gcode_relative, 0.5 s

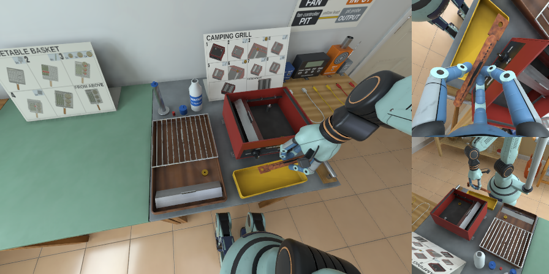R 238 -45 154, 4 16 -99, 97 24 8, 11, tips 0 -26 147, 7 4 146, -6 3 146. Base. Head 0 57. Camera 46 210 576, 54 0 -84, 0 -100 0

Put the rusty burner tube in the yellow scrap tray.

G91 G1 X-0.4 Y0.4 Z-62.4 A0.0 B0.0 C0.0 S0.0
